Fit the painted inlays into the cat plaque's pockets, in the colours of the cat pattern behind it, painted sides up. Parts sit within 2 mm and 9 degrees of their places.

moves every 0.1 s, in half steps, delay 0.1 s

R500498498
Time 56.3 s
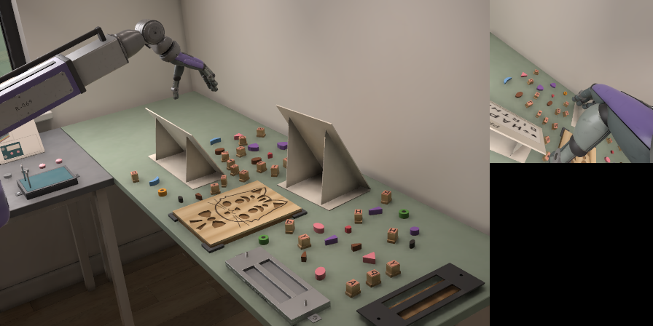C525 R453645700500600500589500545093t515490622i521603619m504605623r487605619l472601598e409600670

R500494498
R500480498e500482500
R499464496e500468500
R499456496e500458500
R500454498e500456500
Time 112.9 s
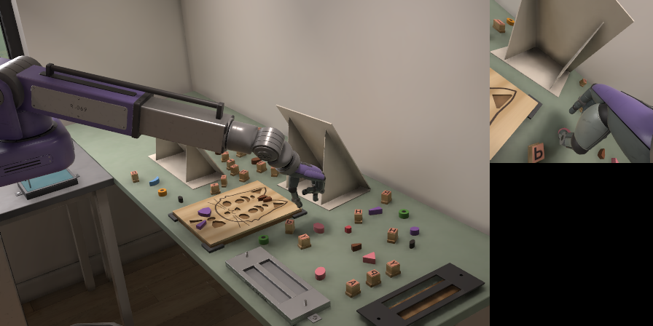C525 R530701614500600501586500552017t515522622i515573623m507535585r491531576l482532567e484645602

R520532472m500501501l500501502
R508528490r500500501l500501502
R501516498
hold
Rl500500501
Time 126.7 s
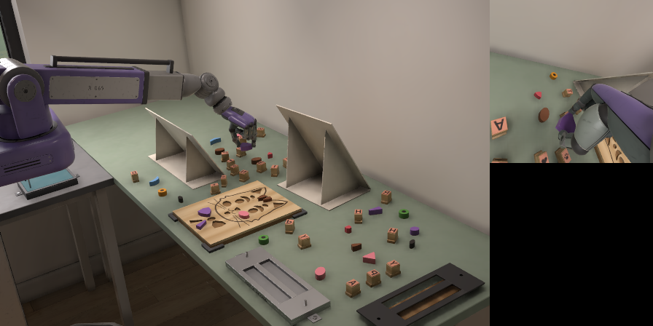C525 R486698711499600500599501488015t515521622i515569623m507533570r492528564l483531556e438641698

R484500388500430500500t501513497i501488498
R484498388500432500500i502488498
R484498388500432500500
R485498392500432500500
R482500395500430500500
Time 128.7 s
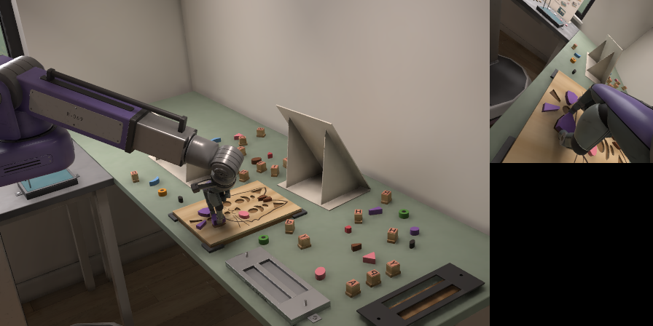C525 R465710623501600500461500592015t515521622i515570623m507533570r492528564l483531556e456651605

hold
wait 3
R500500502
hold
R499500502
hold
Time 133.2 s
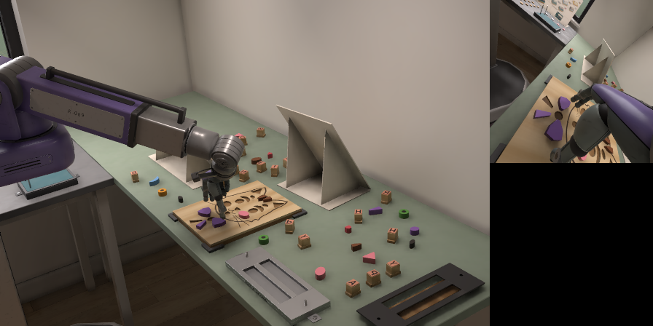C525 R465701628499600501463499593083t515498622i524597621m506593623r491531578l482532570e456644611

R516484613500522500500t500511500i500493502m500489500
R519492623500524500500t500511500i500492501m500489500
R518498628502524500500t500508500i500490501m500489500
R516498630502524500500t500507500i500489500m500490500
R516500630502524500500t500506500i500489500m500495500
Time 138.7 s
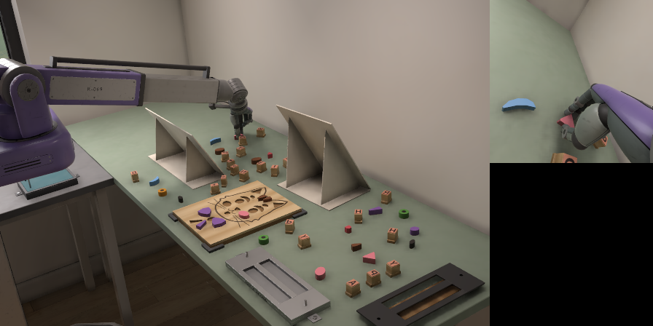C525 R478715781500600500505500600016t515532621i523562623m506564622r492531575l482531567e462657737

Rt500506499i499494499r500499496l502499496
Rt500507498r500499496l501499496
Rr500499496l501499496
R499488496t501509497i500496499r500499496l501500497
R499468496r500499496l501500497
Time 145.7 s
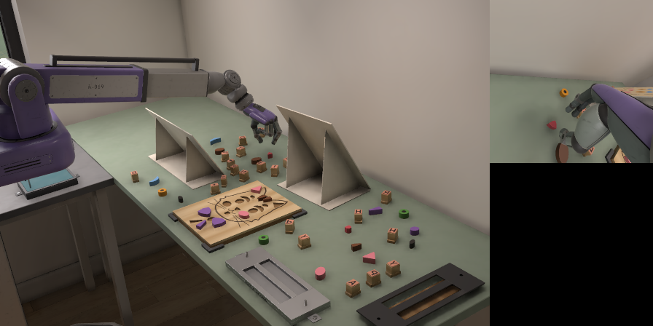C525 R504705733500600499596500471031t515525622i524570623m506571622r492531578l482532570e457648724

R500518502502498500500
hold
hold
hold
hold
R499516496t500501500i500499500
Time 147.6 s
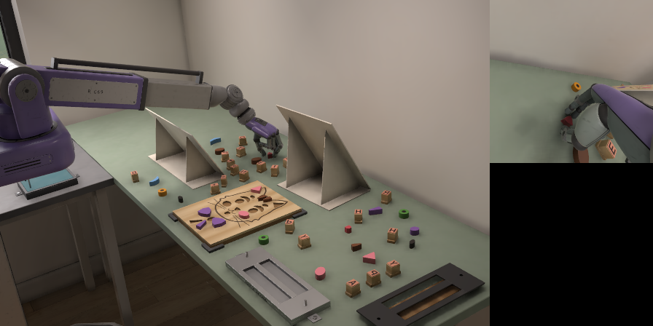C525 R504716734500600500596500472019t515531622i524564623m506566623r491531578l481532570e457657724

Rt500504500i500495499m500496500
Rt500504500m500496500
Rt500503500i500499500m500496500
Rt500503500m500496500
Rt500499500m500498500
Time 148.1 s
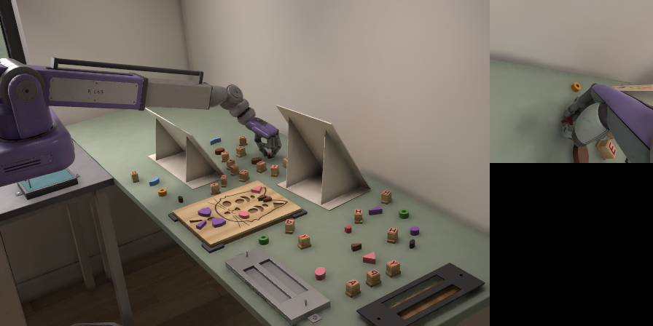C525 R504716734500600500596500472009t515535622i524559622m506560623r491531578l481532570e458657724

Ri500498500m500501500
hold
Ri500496499
Ri500495499
hold
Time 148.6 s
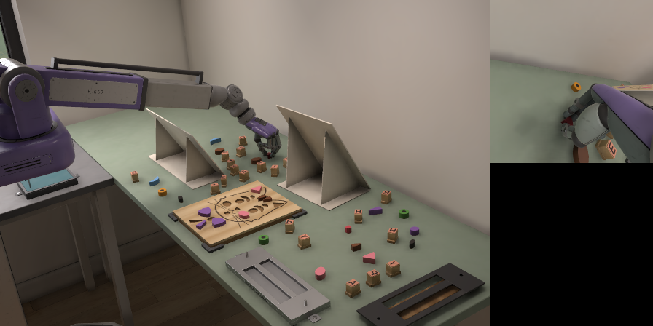C525 R504716734500600500596500472010t515534622i524557622m506561623r491531578l481532570e457657724

Ri500496499
Rt500506499i499499500m500497499l501500500
Rt500508498i499499500m500495499r500499496l501500497
Rm500496499l502499496
Ri499497499m500495498r500499496
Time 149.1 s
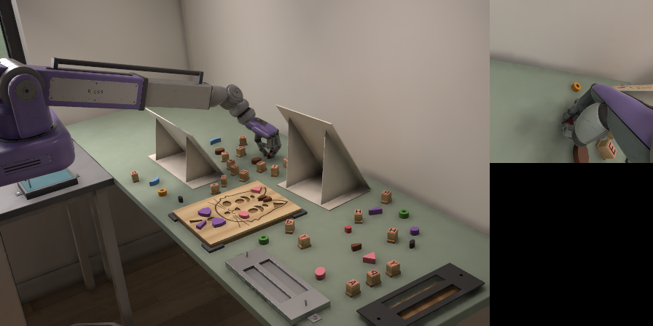C525 R504716734500600500596500472006t515536622i523554621m506560623r491531576l482532568e457657724

Rt501508497r500499496l502500496
Rr500499496l502500496
Rt501509497i500497499m500494498r500499496l501499496
Rr500499496l501499496
R500488498500498500500i499496499r500499496l500500497
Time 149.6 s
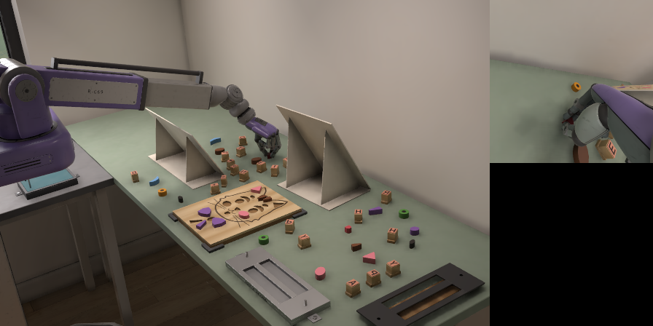C525 R504716734500600500596500472005t515536622i524553621m507560623r491529571l483530562e458657724

R500470498t500509497m499493497r500499496l500500497
R492442500500494500500r500499496
R483416504502486500500t500510497r500500496l501501498
R466402511502470500500
R447404518500452500500t501511496r500500497
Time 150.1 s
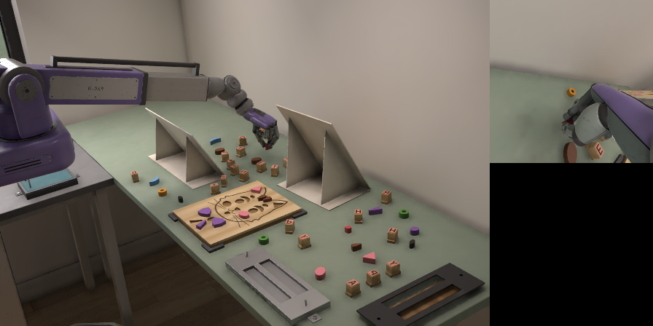C525 R502702735500600500598500480005t515536622i523552620m506560623r492528566l483531557e453643721

R432414523500438500500t501512496m500492497r500500497
R424424527500432500500
R422430528500428500500
R422432528500426502500
R420432528500426502500
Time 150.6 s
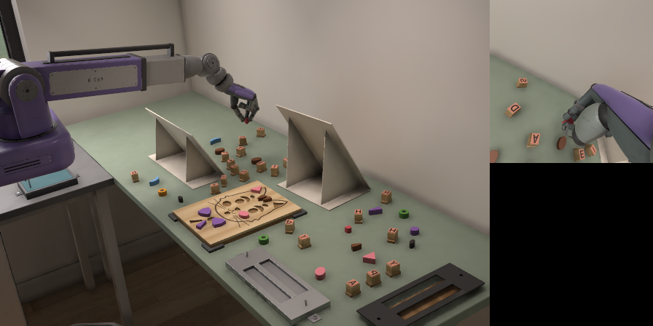C525 R483681742501600499593500537004t515537622i523552620m506560623r492528565l483531556e438626712

R420434528502426501500
R420434528502426501500
R420434528500426502500
R421434530500426502500
R423434530500426502500
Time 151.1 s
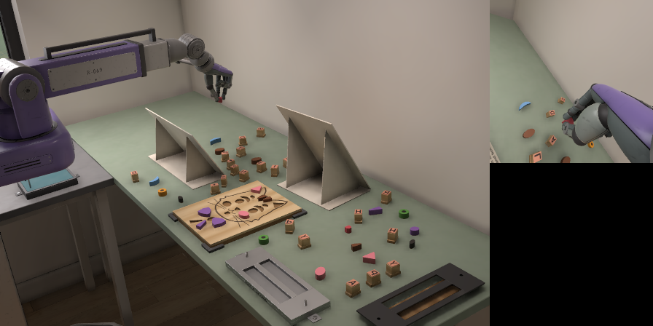C525 R463664750502600499550500586004t515537622i523552620m506560623r492528565l483531556e431612709

R426438527503430503500
R434446523501438504500
R447456519501450504500
R462466514500464502500
R477478508500478502500
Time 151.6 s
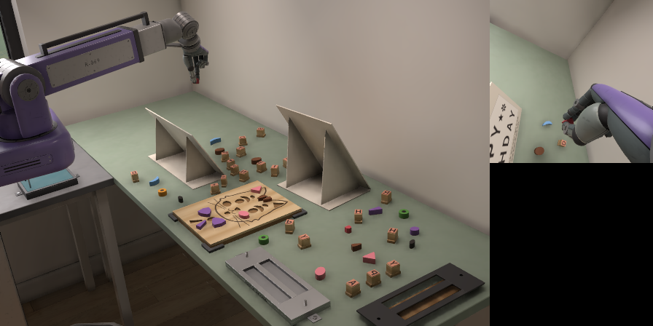C525 R446650757502600500498500600004t515537622i523552620m506560623r492528565l483531556e430601712

R488488503500488502500
hold
R501500498500500502500
hold
hold
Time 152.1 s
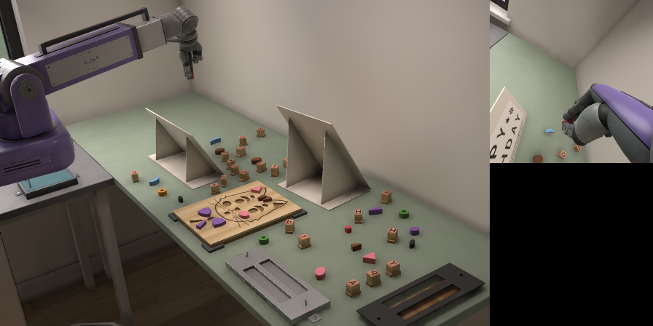C525 R444648757501600500491500600004t515537622i523552620m506560623r492528565l483531556e431600713

hold
R499498496
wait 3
B500498500
Ri500498500m499491496 B501494500
B502488500
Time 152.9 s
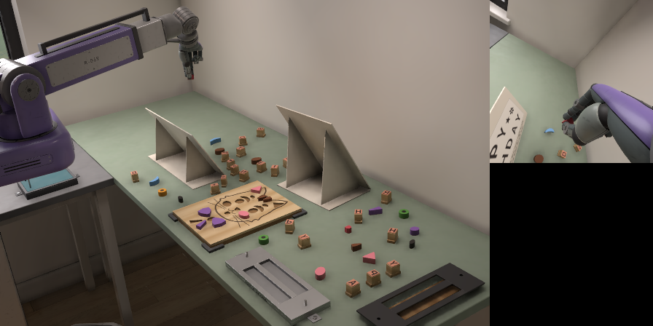C525 R444649757501600500491500600004t515537622i523552620m506560623r492528565l483531556e431600712

B503481500
B503474500
B504468500
B505462501
B506457501
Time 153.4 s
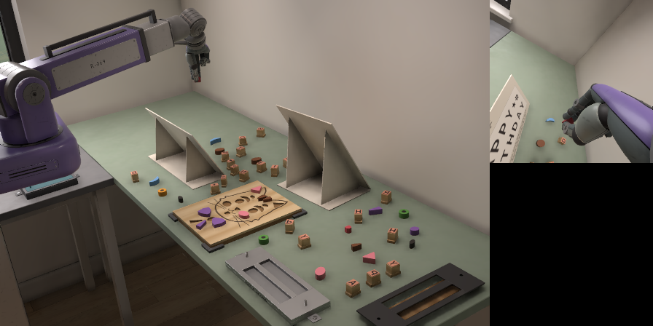C525 R452648744501600500491500600004t515537622i524552620m506560623r492528565l483531556e440600700

B507452500
B508446500
B508442501
B508438501
B509435500
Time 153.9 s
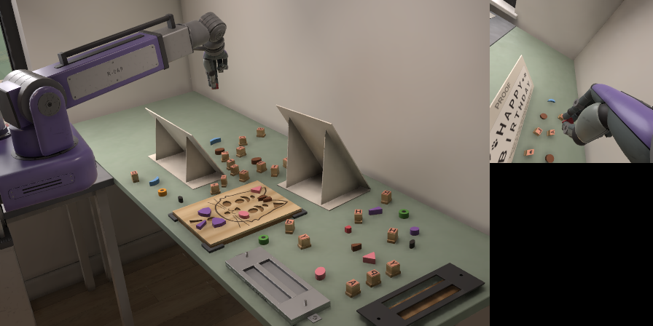C525 R469649720501600500490500600004t515537622i524552620m506560623r492528565l483531556e456600675

B510433500
B510430501
B509428501
B509428501
B510428501
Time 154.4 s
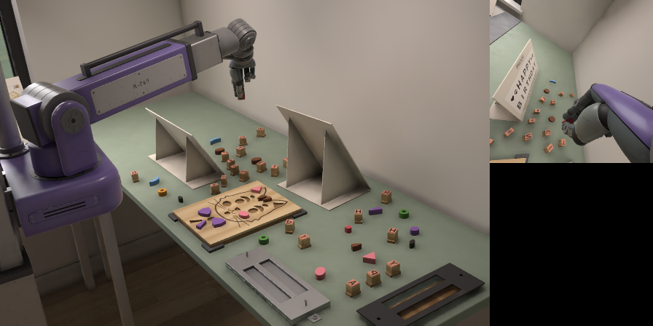C525 R490648688501600500490500600004t515537622i524552620m506560623r492528565l483531556e477600644

R500498498 B510427500
Rt500511496 B510428500
B510430501
B510433501
B509435500
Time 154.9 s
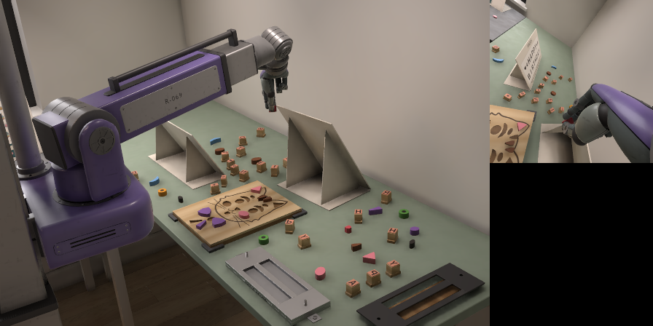C525 R512648657501600500490500600004t515537622i524552620m506560623r492528565l483531556e499600613

B508438500
B508443501
B507446501
B506451500
B506456500
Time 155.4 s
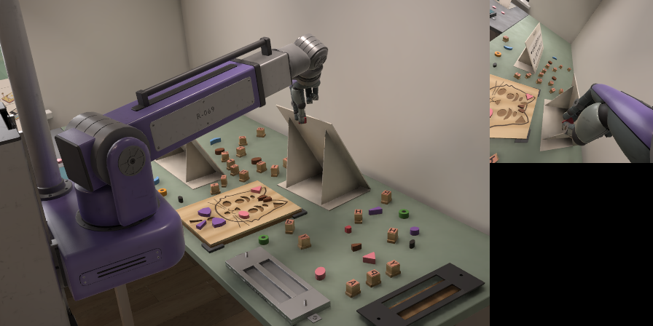C525 R529648631501600500490500599004t515537622i524552620m506560623r492528565l483531556e517600587

B506462500
B504469500
B503475501
B503481501
B502488500
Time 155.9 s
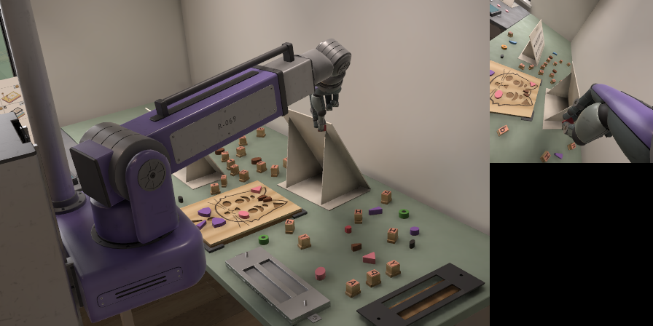C525 R538648618501600500490500599004t515537622i524552620m506560623r492528565l483531556e526600574

B501495500
hold
hold
hold
hold
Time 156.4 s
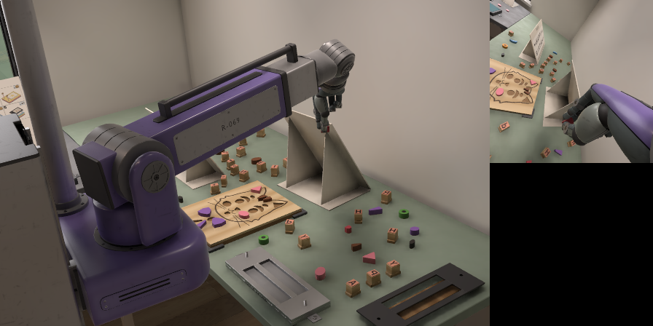C525 R539648618501600500490500599004t515537622i524552620m506560623r492528565l483531556e527600573

R488508501500490500500
R473520507500476500500
R456534515500460500500
R441546521500446500500t499510496i500499500m500490496
R430556524500434500500
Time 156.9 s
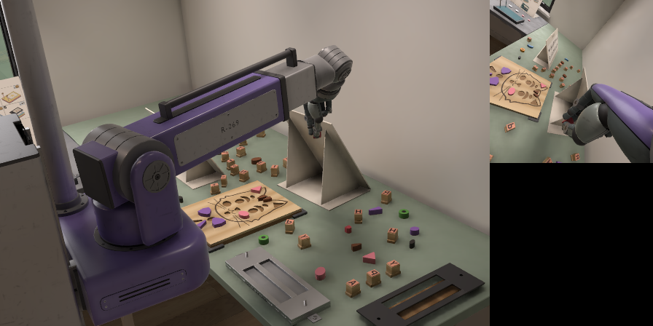C525 R531655621501600500464500593004t515537622i524552620m506560623r492528565l483531556e525606578

R422562526502428500500
R422562528502428501500
R420564528500428502500
R422564528500428500500
R422562526500428500500
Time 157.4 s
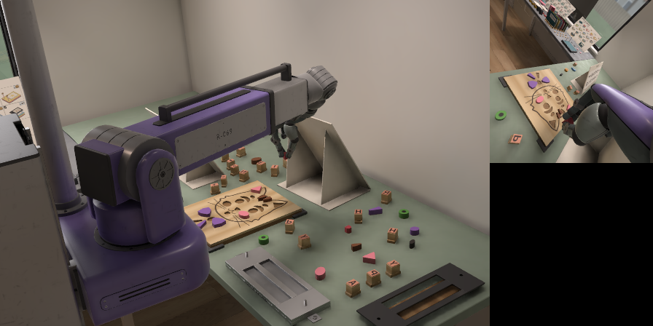C525 R510672629501600502415500552004t515537622i524552620m506560623r492528565l483531556e520620596

R420562526500426500500
R420562528500426502500
R420564528500428502500
R422566528500430500500
R428570526500434500500
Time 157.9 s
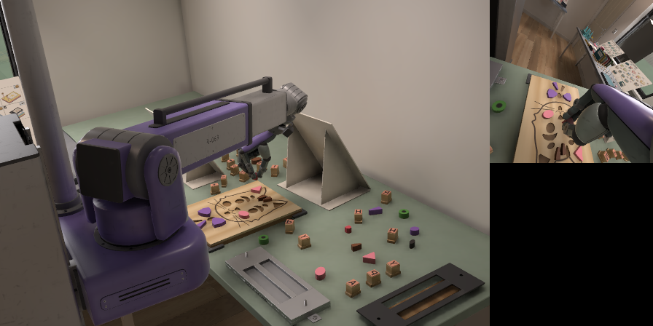C525 R490690636500600502401500489004t515537622i524552620m506560623r492528565l483531556e505635619

R436574524500440500500
R454572516500456500500
R471566507500474500500
R488552501500488500500
R496536499t499509497i499500500m499491496
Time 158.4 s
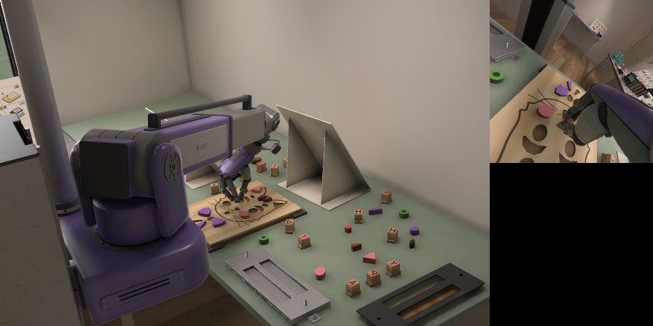C525 R479708640499600502410500455004t515537622i524552620m506560623r492528565l483531556e494651632

R500516500t500510496i499499500m499490495
Rt499507497m500492496
Rm500493497r500501498
Ri500499500
hold
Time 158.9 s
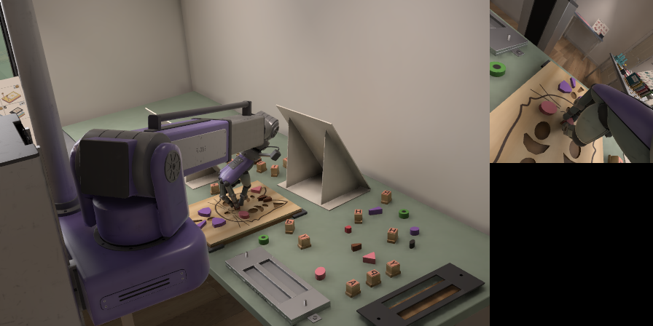C525 R479710640499600502410500455005t515536622i523552620m506559623r492529564l483531556e494653632

R501500496500498500500
R501502496500494500500
R500506498
R500506498
hold
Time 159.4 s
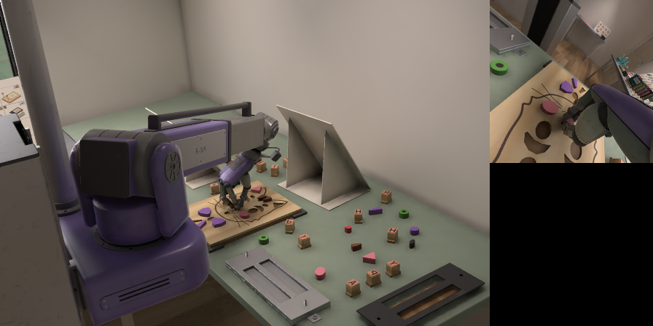C525 R479712640499600502412500453005t515536622i523552620m505559623r492529564l483531556e493654633

R501500498
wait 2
Rt500506498m500495498r500500499
Rt500502499m500498499
Rt500499500i500501500m500501500r499500500l499500500
Rr499500500l499500500
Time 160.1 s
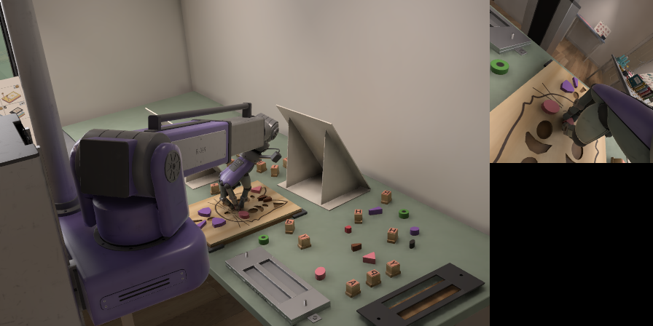C525 R479712640499600502412500453006t515536622i523552620m505560623r492529564l483531556e494654633

Rt500499500m500501500r500500499l501500500
Rt500499500i500502501r501500500l501500500
Rt500497500i500504501m500503500
R500494498t500494500i500509502m500506500r500500503l500500502
R500480498t500492500i500513502m500508500r499501506l500500508
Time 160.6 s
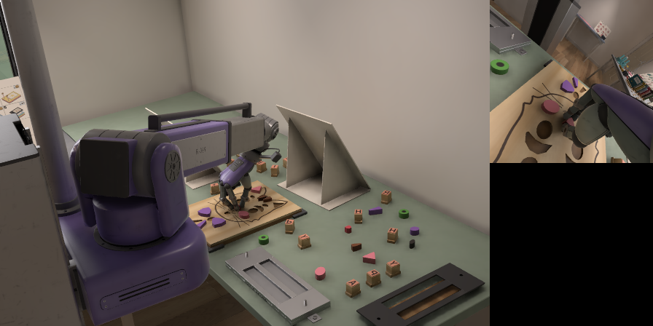C525 R479712640499600502412500453012t514533622i523556622m505563623r493529565l483531556e494654633

R500466498t500495500i500510501m501505500l499500510
R500464498m501501499l499501510
R500470498r500501503
R500482498t501500500m500499500r500501503l500501502
Rr499501503l500501502
